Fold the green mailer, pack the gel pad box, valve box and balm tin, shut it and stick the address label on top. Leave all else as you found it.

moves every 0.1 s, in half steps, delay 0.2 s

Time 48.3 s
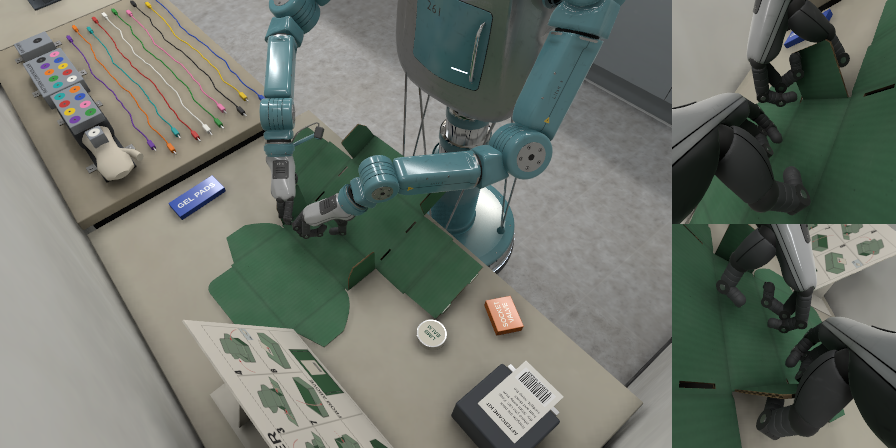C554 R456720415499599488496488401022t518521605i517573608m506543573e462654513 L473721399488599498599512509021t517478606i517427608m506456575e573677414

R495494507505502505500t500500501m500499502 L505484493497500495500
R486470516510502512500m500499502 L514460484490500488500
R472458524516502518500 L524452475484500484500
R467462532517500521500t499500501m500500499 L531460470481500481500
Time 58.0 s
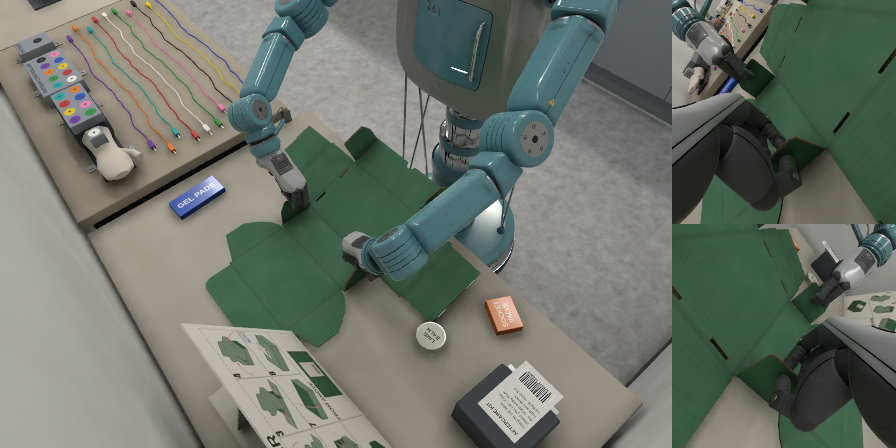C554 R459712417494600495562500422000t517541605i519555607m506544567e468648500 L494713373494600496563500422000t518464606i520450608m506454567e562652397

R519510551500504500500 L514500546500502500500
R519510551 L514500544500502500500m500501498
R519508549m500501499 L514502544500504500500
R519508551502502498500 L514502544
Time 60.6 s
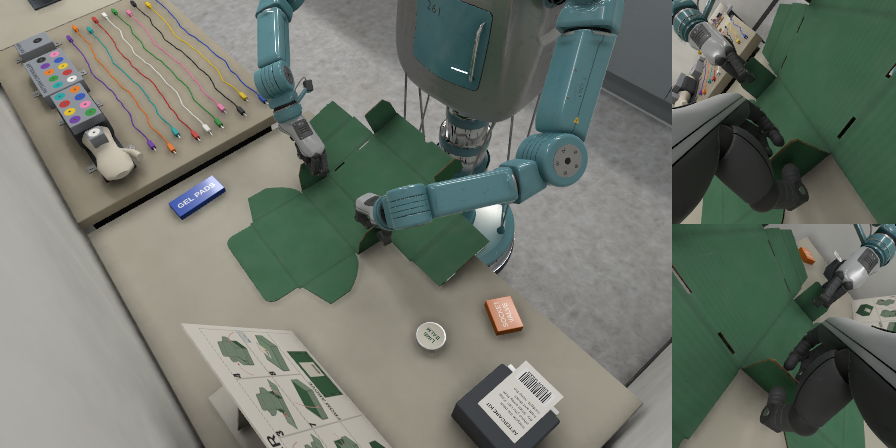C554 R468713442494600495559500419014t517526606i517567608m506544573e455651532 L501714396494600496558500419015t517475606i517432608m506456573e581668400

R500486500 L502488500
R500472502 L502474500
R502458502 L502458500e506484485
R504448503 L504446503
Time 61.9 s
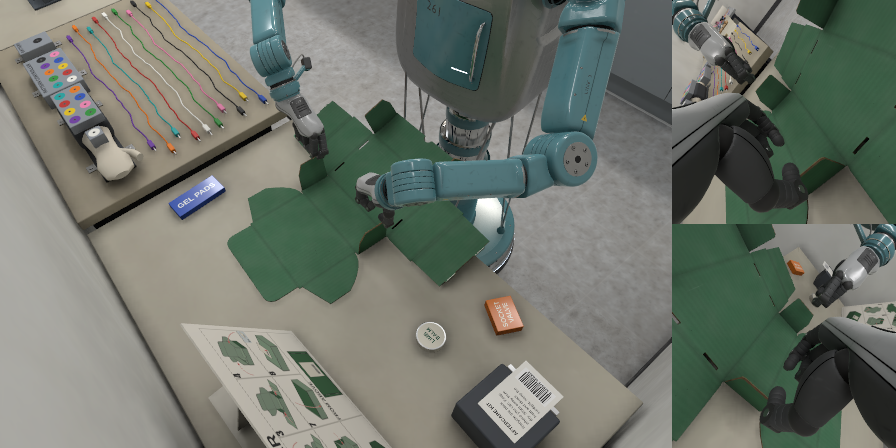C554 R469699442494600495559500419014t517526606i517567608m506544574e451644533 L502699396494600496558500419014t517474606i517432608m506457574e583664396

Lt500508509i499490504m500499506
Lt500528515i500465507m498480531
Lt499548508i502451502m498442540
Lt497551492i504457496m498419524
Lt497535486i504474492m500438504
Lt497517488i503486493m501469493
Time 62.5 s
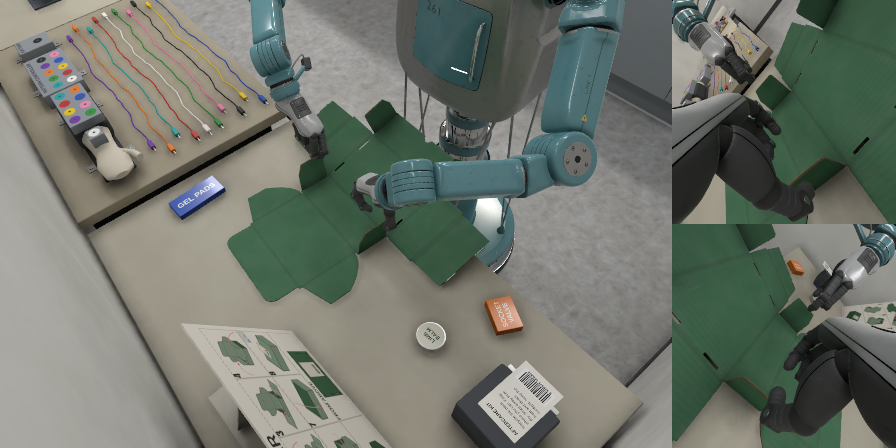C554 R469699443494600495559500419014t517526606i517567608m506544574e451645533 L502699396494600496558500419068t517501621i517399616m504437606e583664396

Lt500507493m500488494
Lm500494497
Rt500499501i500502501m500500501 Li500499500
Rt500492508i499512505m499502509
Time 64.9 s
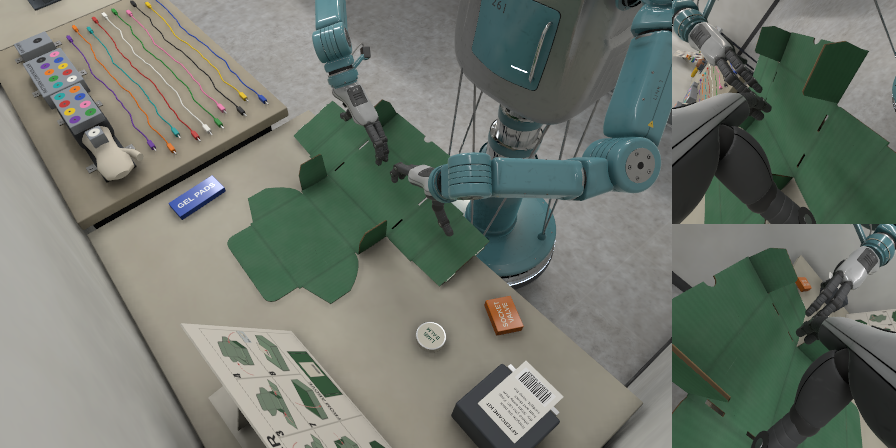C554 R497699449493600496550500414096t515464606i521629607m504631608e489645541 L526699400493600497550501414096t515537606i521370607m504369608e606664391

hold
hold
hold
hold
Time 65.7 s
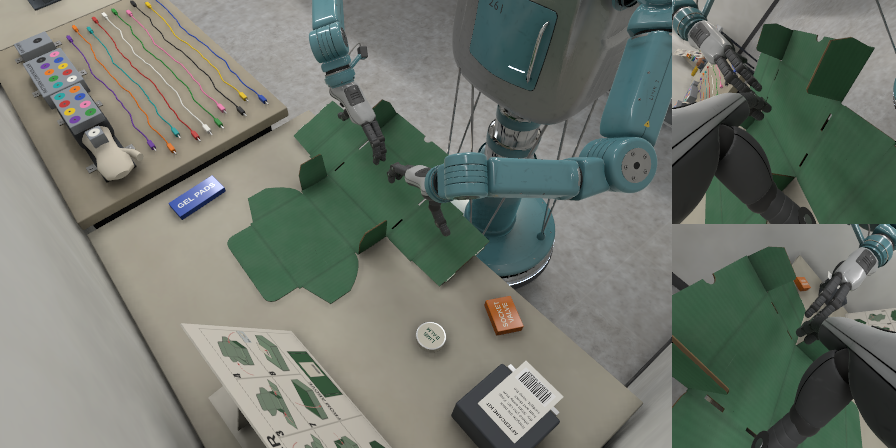C554 R496698450495600495550499413096t515464607i521629608m504630608e488644543 L524699401493600496551500414096t515536606i521370607m504370608e605664391

R483454550494510489500t500509506i500487509m500488509 L482512540497494506500t500491506i500514509m500513509
R489462545494510489500t500505503i500486508m500488508 L482514538499494504500i500513508m500513508
R499474536493508491500t500504502i500486507m500487506 L482518538t500496502i500512506m500514505
R508484525493508493500t500504502i500486504m500487503 L481522536t500496502i500513504m500513503
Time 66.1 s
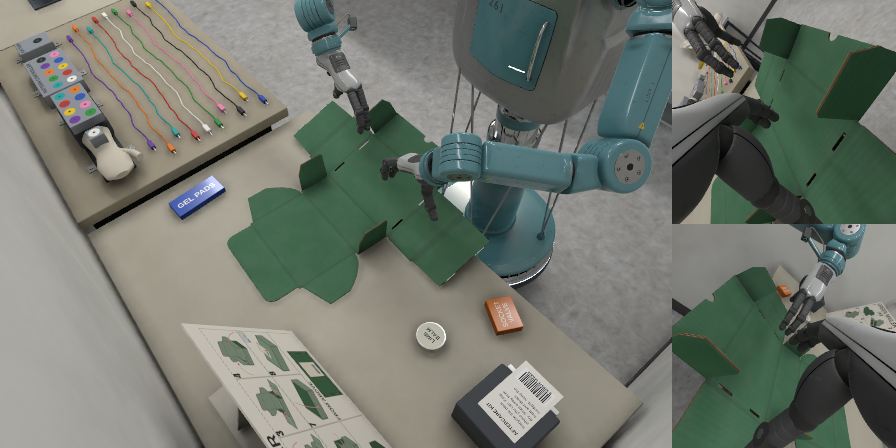C554 R491686462502599489542489410096t515476617i521615619m504617620e488640558 L521701410489599492557500418096t515524617i521386619m504383620e606668395

R518496515493508495500t500505503i500488502m500487501 L481524534t500494503i500511502m500512501
R523504509492508497500t500508504i500492500m500489500 L481524534t500492504i500510500m500511500
R525506508494508499500t500508504m500495500 L483524532t500490504i500510499m500512500
R527506508494508497500t500511503i500500499m500496500 L486524526t500489503i500510500m500512500
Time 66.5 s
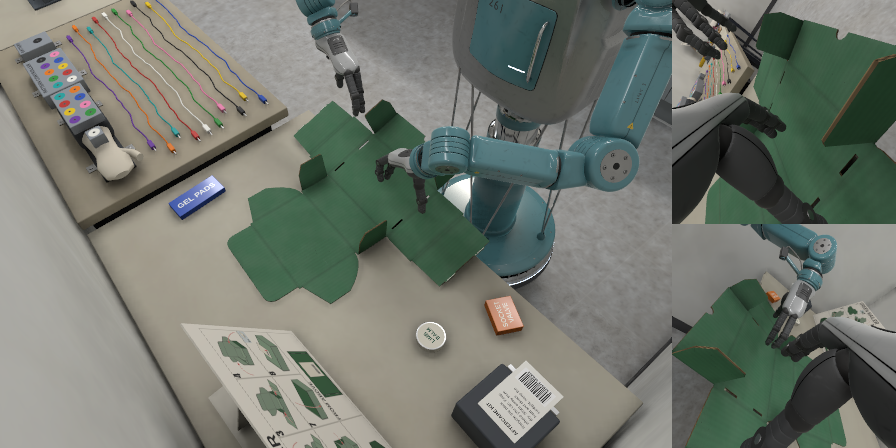C554 R493683467506598484536482408096t515482620i521597627m504600625e489639567 L517705417489599492558500419096t515518620i521402626m504400625e603671398

R527504510492508497500t500511502i500500499m500498500 L490526517t500490502i500505500m500505500
R527506508492506497500 L494528511t500491501i500504500m500504500
R531508509490508499500t500505500 L497530506t500489500
R535512509488510498500t500501500i500499500m500499500 L500530502t500489500
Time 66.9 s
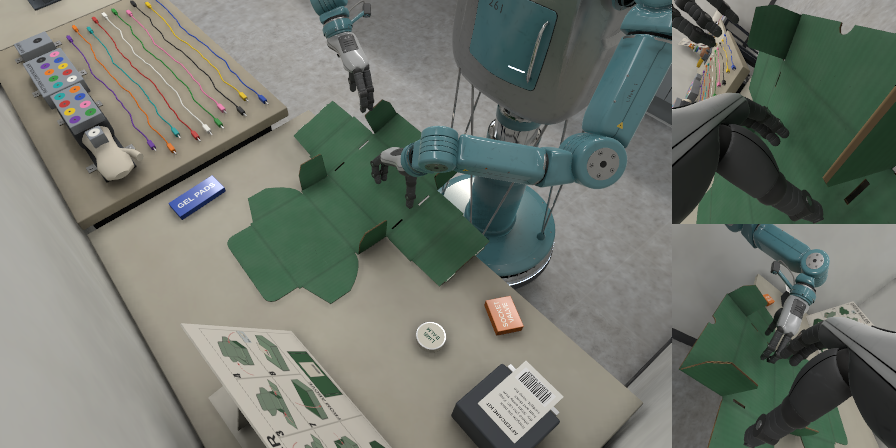C554 R499684469507597478530477407084t515494624i521593626m504593625e492640572 L514711423489599492558500419076t515505624i521414626m504414625e600672402

R543516512486514498500t500505501i500496501m500498500 L500530500t500494500
R551520513484516498500t500501500i500499500m500499500 L500530500t500495501i500506500m500504500
R559524514482518497500t500502500i500501500m500501500 L500530500t500499500i500501500m500501500
R562526515480520497500m500501500 L500528500t500499500i500501500m500501500
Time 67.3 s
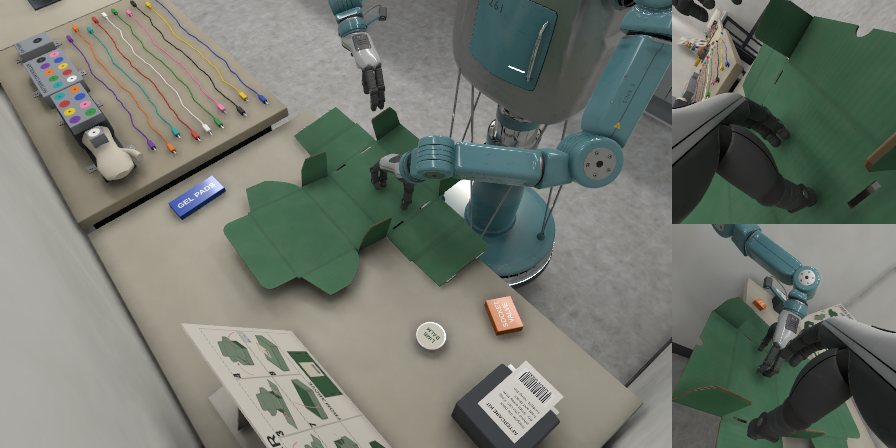C554 R506686471506595470522469407078t515499625i521591625m504592625e495641578 L513717424489599492558500419063t515493625i521416625m504415625e601674404

R564528515478520497500 L502524498t500490499i500504500m500502499
R563528513478520497500e563560537 L503524496498500498500t501485499i500506500m500504499
R563530513478522497500e575564537 Lt501486499i500505500
R559526513480520499500e584562534 Lt501490499i500503500m500501500
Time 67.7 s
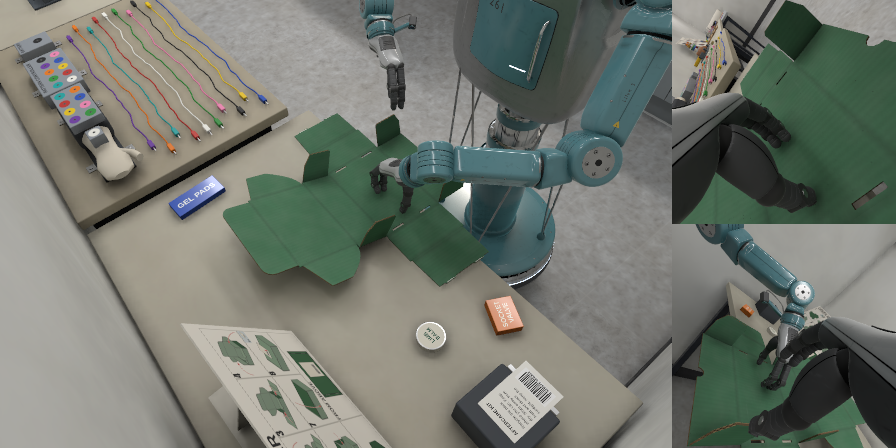C554 R519691474503590456509456411076t515501625i521592625m504593625e504649587 L513720424488599493558501419060t515494625i521420625m504418625e600675405

R535518509488514500500e559540523 Lt501495500i500501501m500498501
Re525514510 Lt501498500i500499500
Lt501500500i500498500m500498500
Lt501501500m500498500
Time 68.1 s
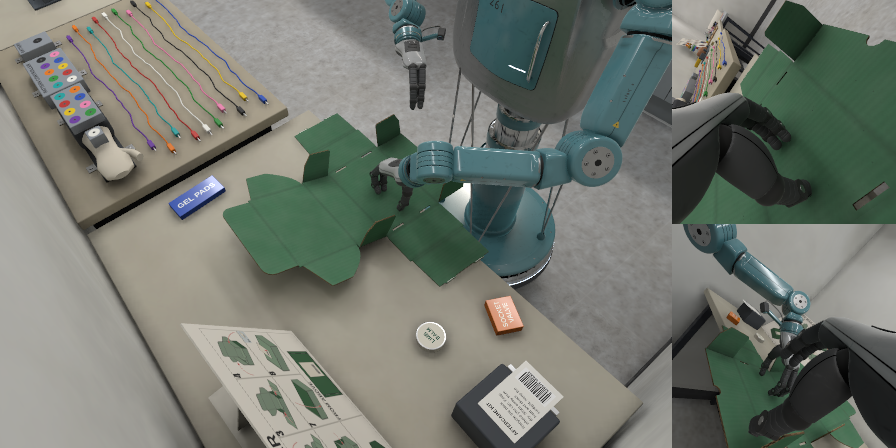C554 R531695476498583444497444417076t515501625i521592625m504593625e518660593 L513720424487599493558501418050t514486624i521421625m504420625e600675405

Lt501502501i500498501
Li500497501
Lt501503501
R494502497
hold
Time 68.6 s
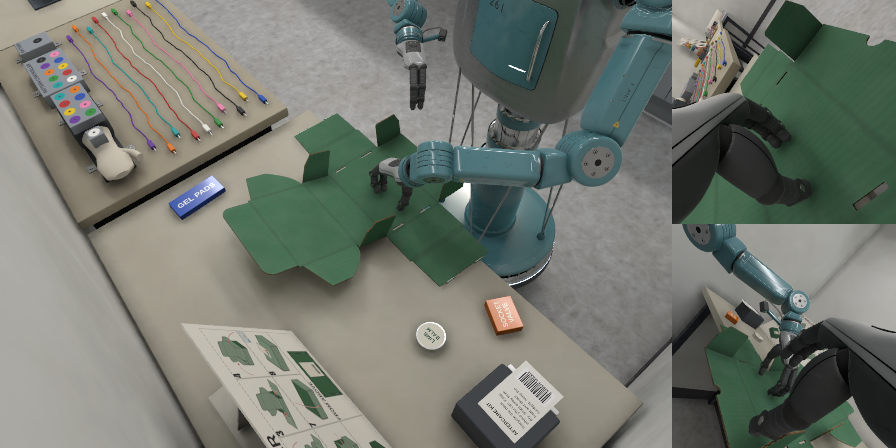C554 R531696476497583444496444417076t515501625i521592625m504593625e519660593 L513720424488599493558501418052t514486624i521421625m504417625e600675405

Lm500499500
hold
hold
R507528481496504499500 Lt501504500
R514556462492508501500
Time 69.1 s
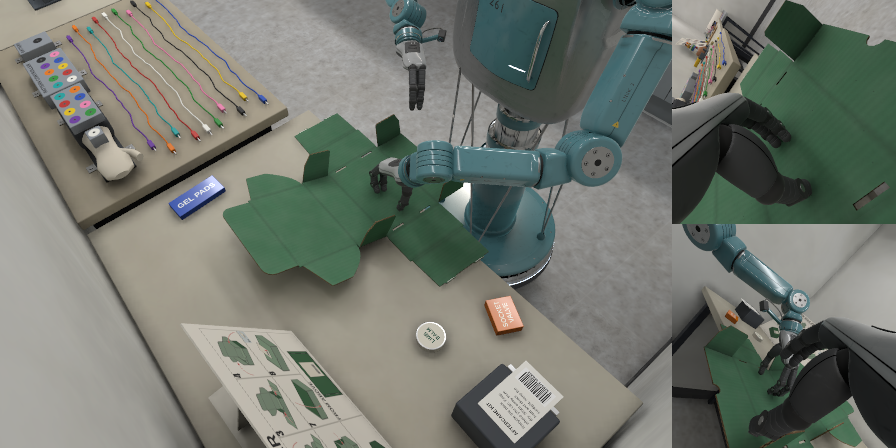C554 R530696476497583444496444417076t515501625i521592625m504593625e519660593 L513720424488599492558501418052t515486624i521421625m504417625e600675405

R519568454490512501500
R517566454490512501500
R514564456492510501500 Li500496500
R508562461494510501500
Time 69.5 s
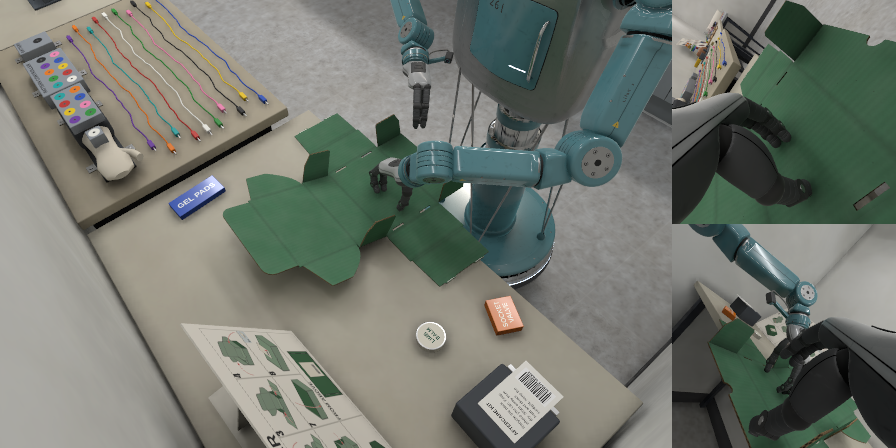C554 R533707469493579440491439421076t515501625i521592625m504593625e529672589 L513720424488599493558501418052t515486624i521421625m504416625e600675405

R496554469
R485542476498504500500
R475522478
R471504480
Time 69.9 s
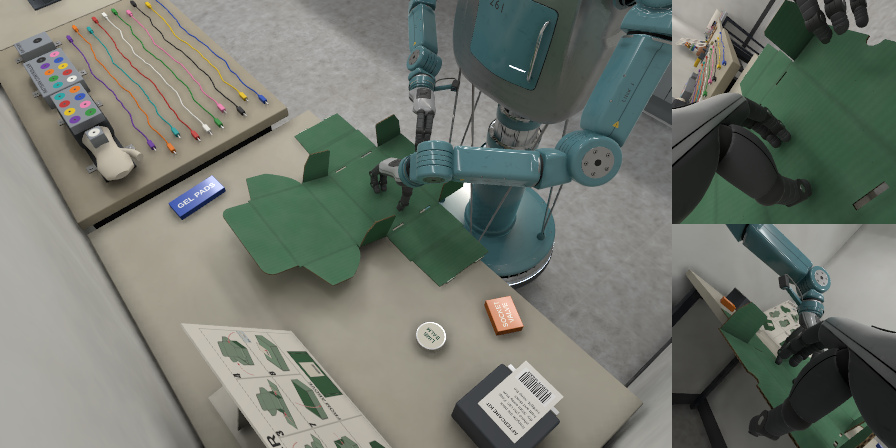C554 R534719461489577437487436424076t515501625i521592625m504593625e544683581 L513720424488599492558501418052t515486624i521420625m504416625e600675405

R472490482
R478482485502502500500
R485472490504504499500
R489466492504508499500t498502500
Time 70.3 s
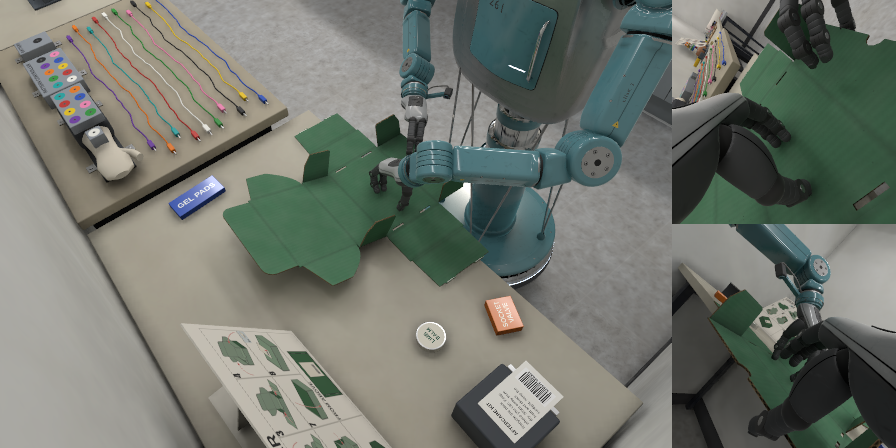C554 R529719457489577437487436425078t516500625i521592625m504593625e541685576 L513720424488599492558501418052t515486624i521421624m504416625e600675405

R489464490508514497500
R486464488514522498500t497505500
R480464485519528497500e497514467
R478466485519532493500t497507501
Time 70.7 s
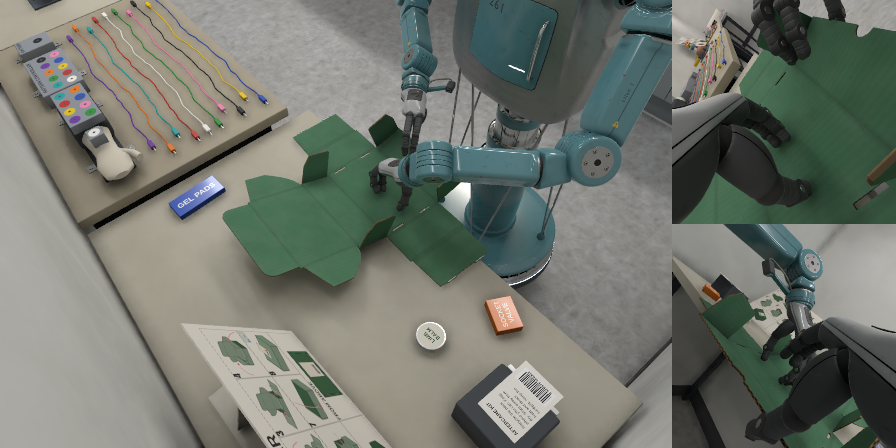C554 R527713456485580442479440423081t517497624i521592625m504593625e538684575 L512720424488599492558501418052t515486624i521421624m504416625e600675405

R474470484522534491500
R470474486522534489500t498507501
R466478485522538485500t499507501
R462482484523542483500
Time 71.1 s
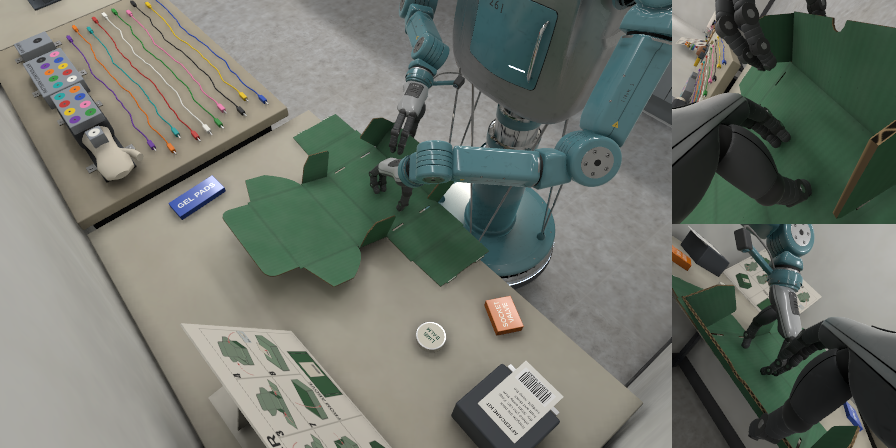C554 R522707454478588459458453422079t514499624i521592625m504593625e540688567 L512720424488599492558501418052t515486624i521420624m504416625e600675405

R462486484523542483500t500506500e507512408
R467492487521536483500t501505500e478500416
R477500489522526477500e455490431
R489510490524518473500e446482440
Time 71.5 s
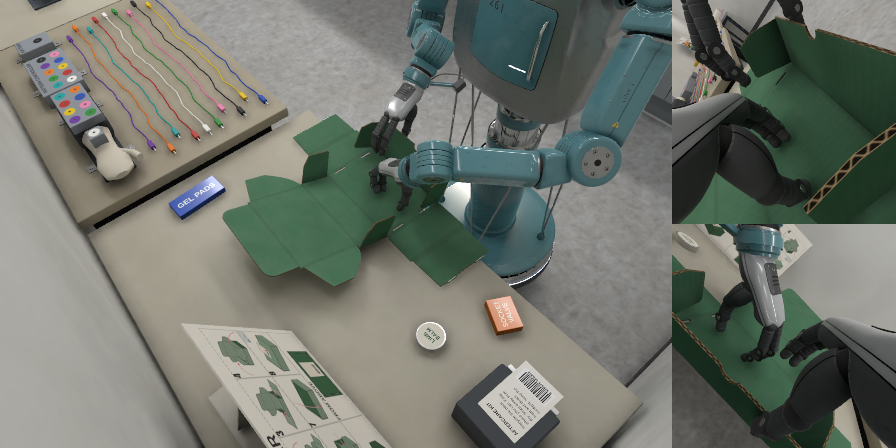C554 R515705452480596479433471432076t514501624i521592625m504593625e543692549 L512720424488599492558501418052t515486624i521420624m504416625e600675405

R497514492525512469500e451480445
R497516492525510469500t502504501e472484445
R495520491522510471500t502503501e487488450
R495524491522508473500e484484457
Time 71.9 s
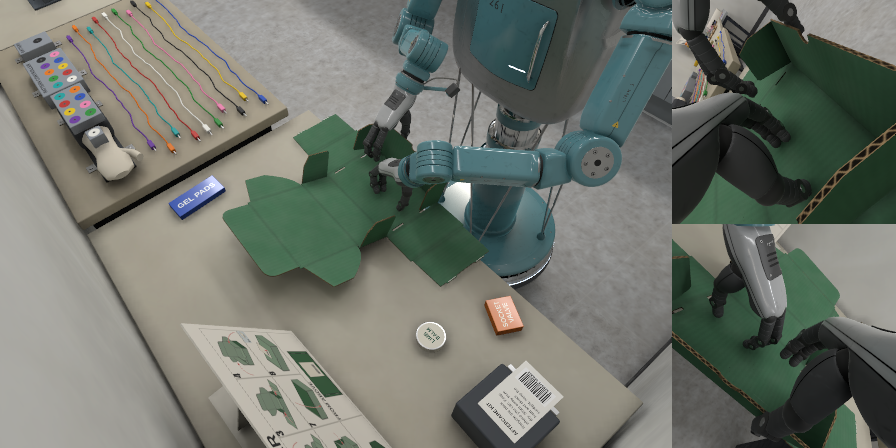C554 R514707451498600497422497438075t514502624i521592625m504593625e534689537 L512720424488599492558501419052t514486624i521420624m504416625e600675405

R493528493520506475500t503504500e472482470
R491534493518502476500e467480477
R489540492515502478500e468480483
R487540492513502480500t502507501e470480486
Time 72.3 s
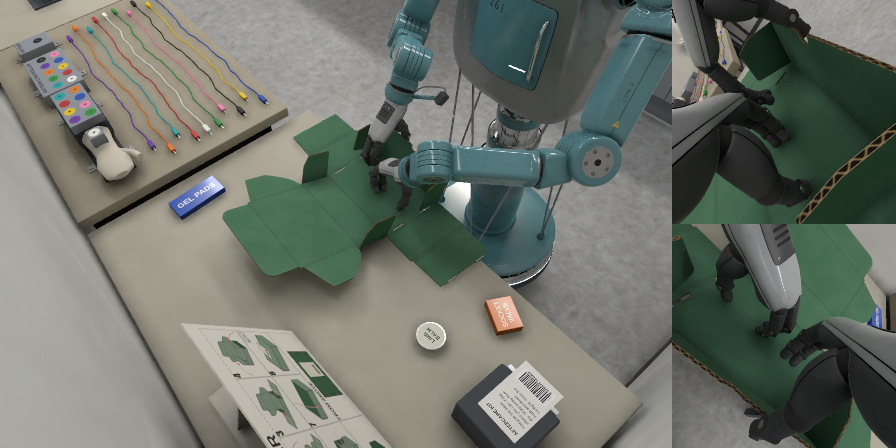C554 R514712451517598512420521443079t514498624i521592625m504593625e529686528 L513720424488599492558501419052t514486624i520420624m504416625e600675405

R490528497e481488493
R496514499505500495500i500501500
Rt500504501i500503500
R498514502i500503500m500502500
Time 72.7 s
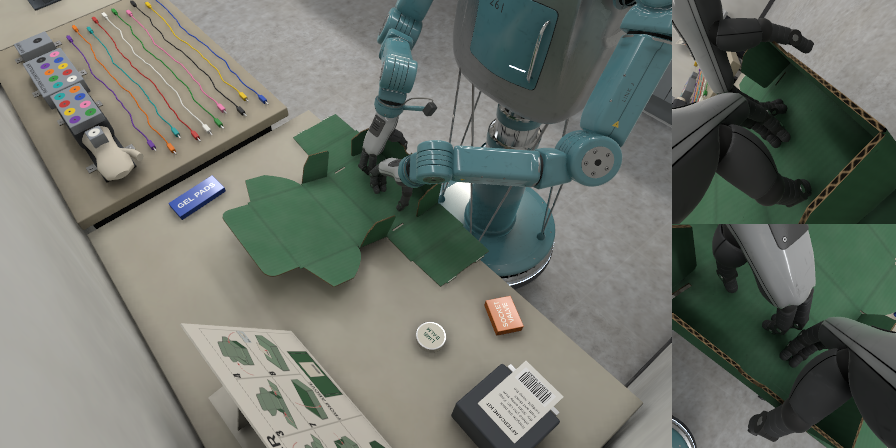C554 R513716450527595518423532445074t517502624i521590625m504591625e524682525 L513720424488599492558501419052t514486624i520420624m504416625e600675405

Rt499503501i500504500
Rt499501501i500506499m500504500 L505512495
Rt499500501i500507499m500505500 L503488492t501505500i501495501m500499500
Ri501508500 L498460488505496497500t501506500i501495501m500498500
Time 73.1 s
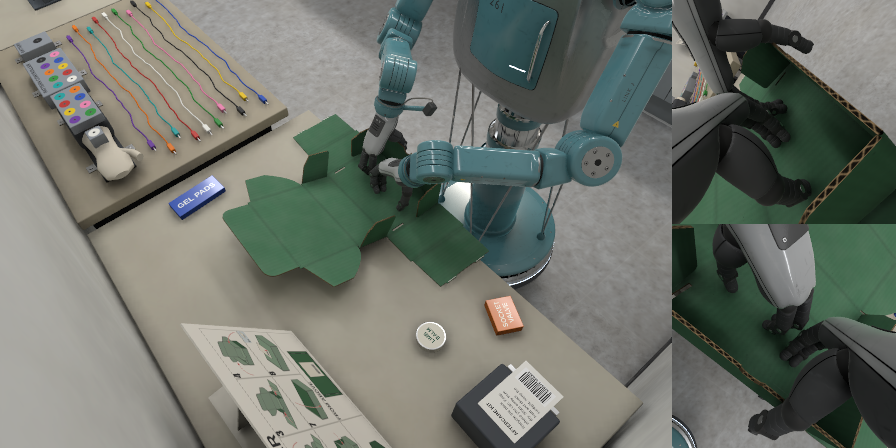C554 R513716450527595518423533445074t516502625i521590626m504592625e523682525 L513720424488599492558501419052t514486624i520420624m504416625e600675405

Rt500501501i501509500m500506501 L492434483511486494500t500504500i500497500m500497500
Ri501509499 L494426475522478489500i500498500m500498500
Rt500499500m500503501 L495424465533468484500
Rt500503500i500502499m500499500 L496428459539462481500
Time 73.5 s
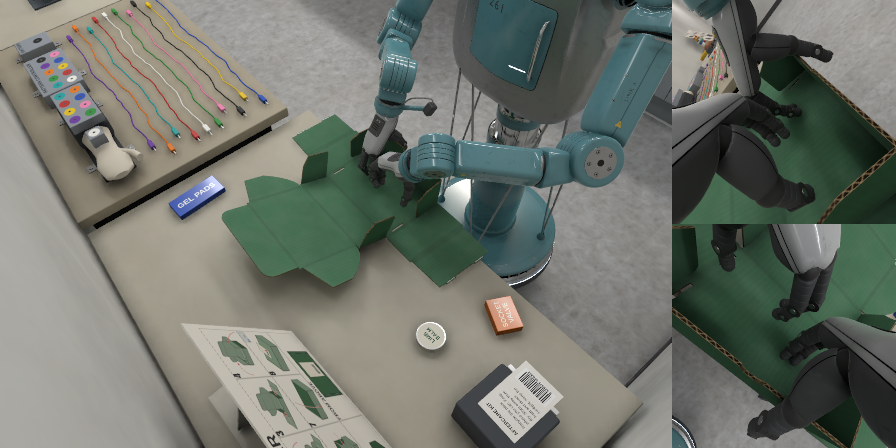C554 R513716449527595518423532445079t515499625i521592626m504594625e523682525 L513710422492600497563503423062t515492624i521415625m504414625e599673403

Rt500509501i500496500m500496500 L494440459541460480500
R499516504t500515501i500493501m500495500 L488458460541460480500
Rt500510501i500496501m500497500 L483476461541458480500
Rt500504500i500497500m500498500 L481490461539458479500
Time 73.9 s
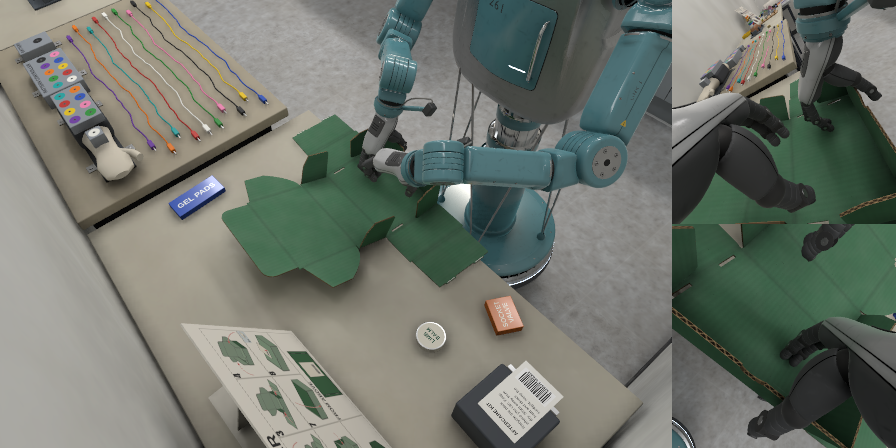C554 R512716449527595518423532445075t515501625i521591626m504592625e523682525 L512696414502597525583512445064t515493624i521414625m504414625e598668399

Rt500499500i500498500 L481496461539460481500
Rt500497499i500500499 L481496461539460481500
Rt500496499m500501500 L481496463539458481500
Ri500501500 L481498463539458481500
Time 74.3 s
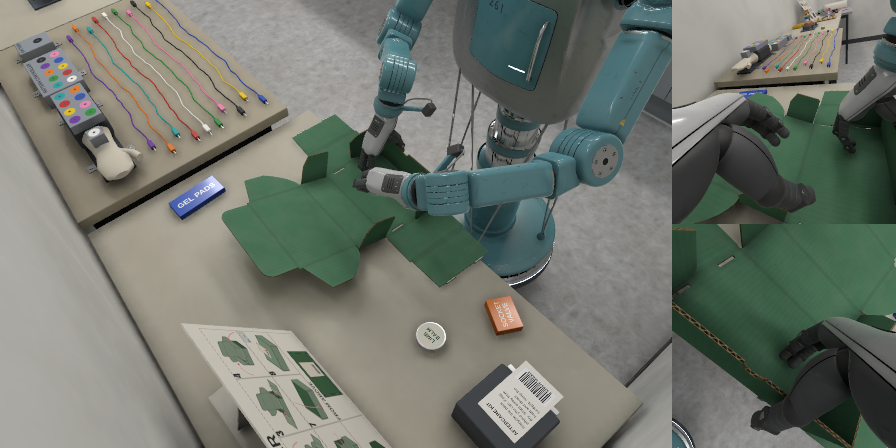C554 R512716449527595518423532445069t515506626i521590626m504589625e523682525 L509693408504587550595511472064t515493624i521414625m504414625e595666399

Rt500498500 L483500463541458482500
Rt500499500m500501500 L483502465541458482500
Ri500501500 L484508469539460479500
L485514476539460479500
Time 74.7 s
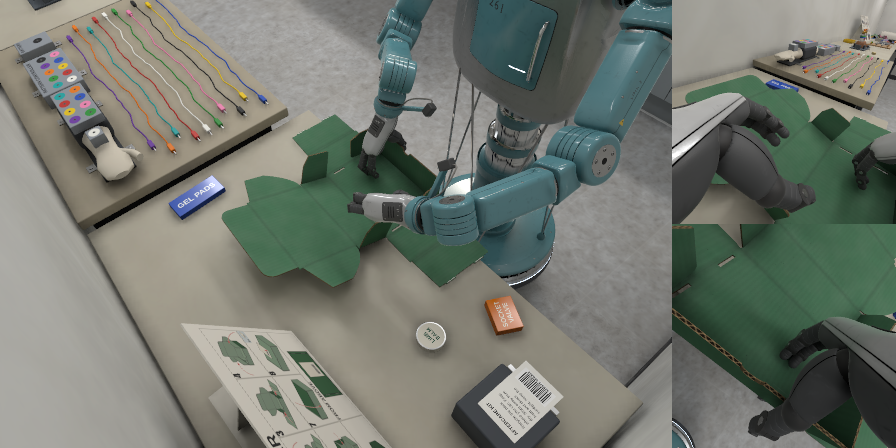C554 R512716449526595518423532445075t516500624i521591625m504590625e523682525 L505691400494565576600499509064t515493624i521414625m504414625e594665399

Rt499500500 L485522480539460481500
Ri500502500 L486528484539458481500
L488536488539458479500
L489542492539458479500
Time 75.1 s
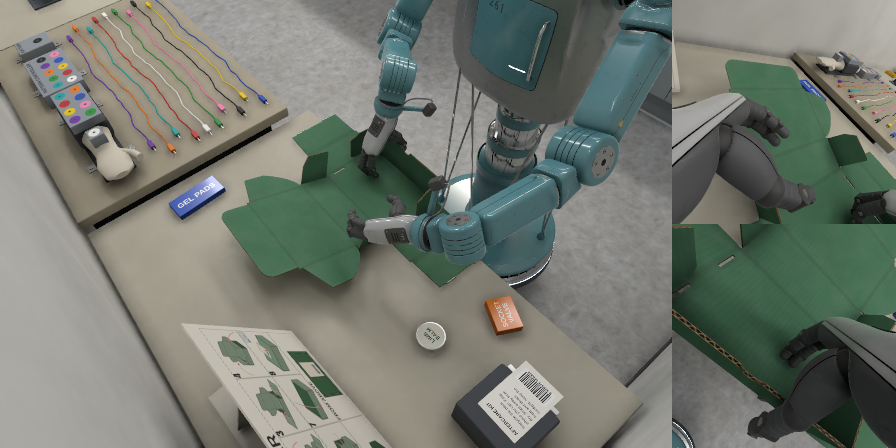C554 R512716449526595518423532445077t515499624i521591625m504591625e523682525 L501693396477542588592479534064t515493624i521414625m504414625e594667400

L489546494541458482500
L496538501532466486500
L514524512515482496500
L527508520499494508500
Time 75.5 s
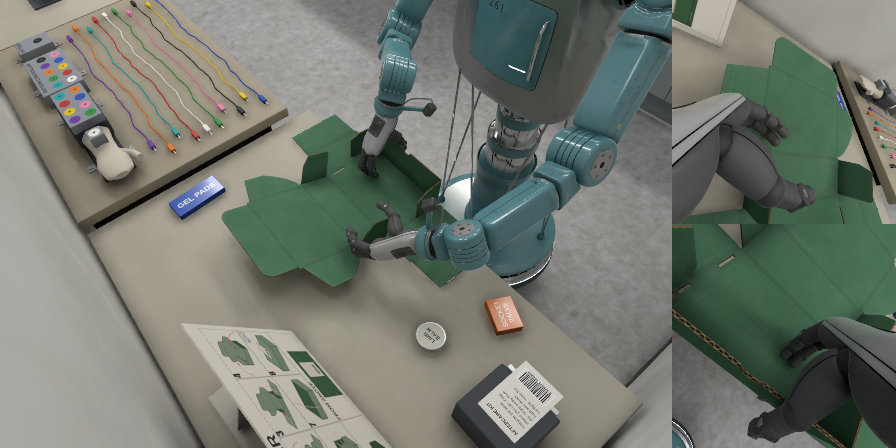C554 R512716449526595518423532445077t515499624i521591625m504591625e523682525 L498701394455521587574454550064t515493624i521414625m504414625e597673405

L531496521491498517500
L529490520491498521500
L527488520493498521500
L527490522495498521500
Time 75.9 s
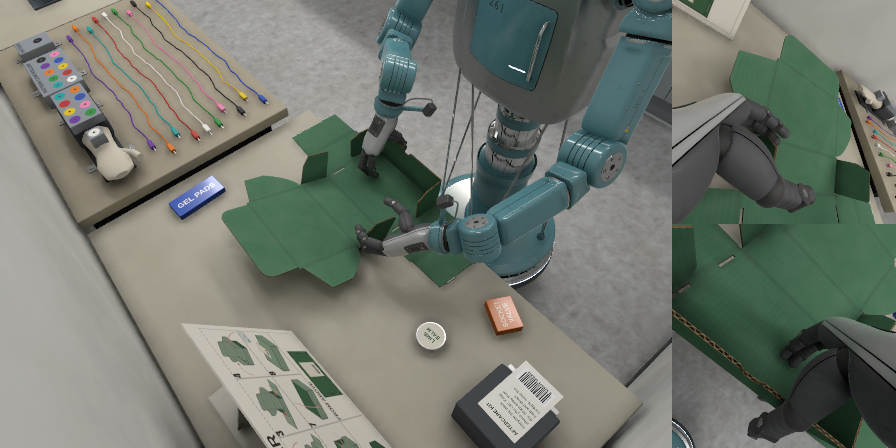C554 R512716449526595518423532445077t515499624i521591625m504591625e523682525 L503702398448518584574460554064t515493624i521414625m504413625e606680409

L531492527495498523500
L534496529497498524500m499502500
L536504531495498523500m499503500
L534512531495500521500e535518535
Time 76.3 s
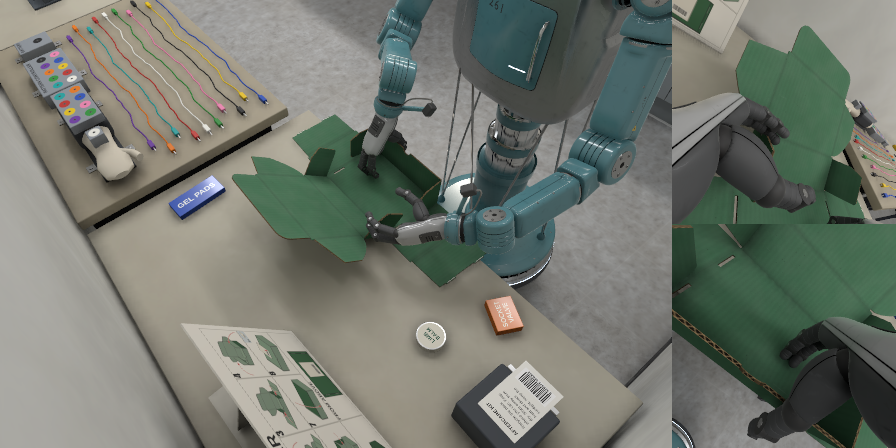C554 R512716449526595518423532445077t515499624i521591625m504591625e523682525 L509699403444513582578475557065t515493624i521414625m505412625e615686416

L530516529494500515500m498504500e537512522
L529522524494500511500e534508513
L525526522495502507500m497505500
L519528519497502504500
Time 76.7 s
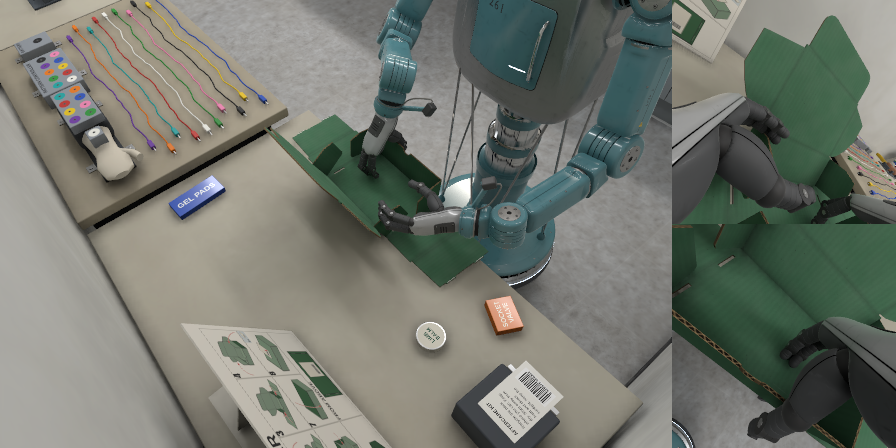C554 R512716449526595518423532445077t515499624i521591625m504591625e523682525 L515699408442509581580489559065t515493624i521414625m506411625e622690423

L516528518
L514526516503502496500m496504500
L512526512500502500500
L509526509495500505500m495502500e510502503
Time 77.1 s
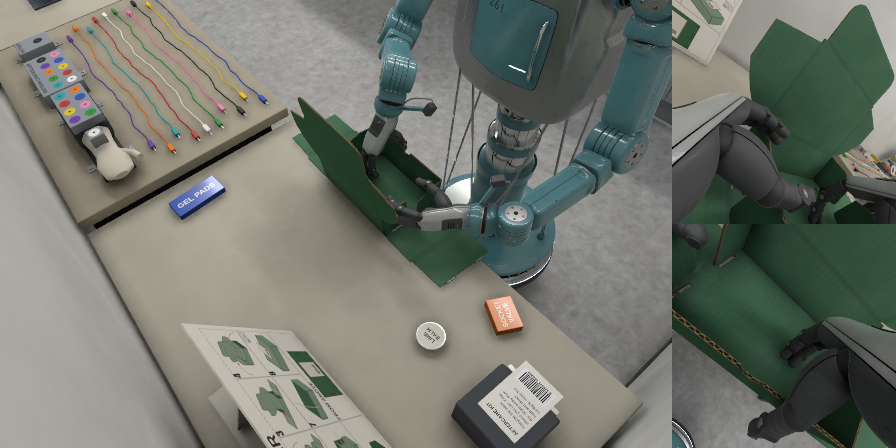C554 R512716449526595518423532445077t515499624i521592625m504591625e523682525 L520701412441508580581498559064t515493624i521414625m508415625e626691427

L505522507493500509500m494501500e508500497
L504520503492500511500m494500500e503498494
L502516502493502509500m494499500e496498497
L500516502495502507500t496501500m494499500e496500499
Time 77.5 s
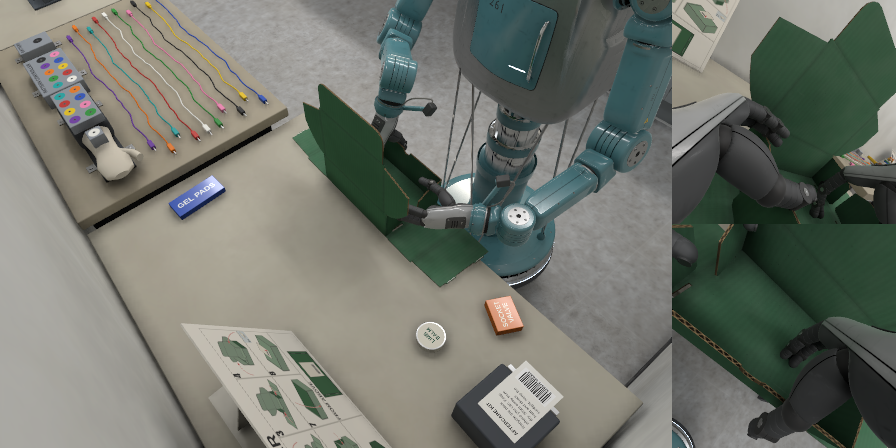C554 R512716449526595518423532445077t515499624i521592625m504591625e523682525 L522703414440508580580509559062t518492624i521414625m506417625e628691428

L500516502497500504500t494502500m495499500
L500516500t492503500m496499500
Lt491503500
Lt490504499
